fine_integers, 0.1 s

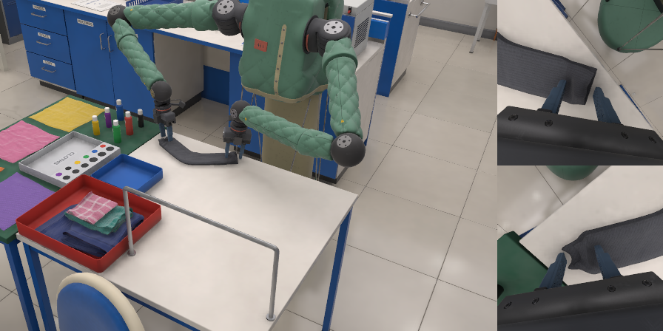R 438 -341 22, 4 11 -99, 37 92 12, 50. L 414 -16 23, 7 -10 -99, -57 81 -12, 48. Base. Camera 2056 918 1242, -74 -39 -56, -49 87 4
43838,-34125,2174,5986,30569,1842,5038,41353,-1568,2271,-9368,29543,-1813,4821,0,0,0

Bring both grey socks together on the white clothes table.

43988,-33817,2028,5982,30569,1847,5038,41449,-1651,2059,-9366,29534,-1820,4821,-18,-6,0
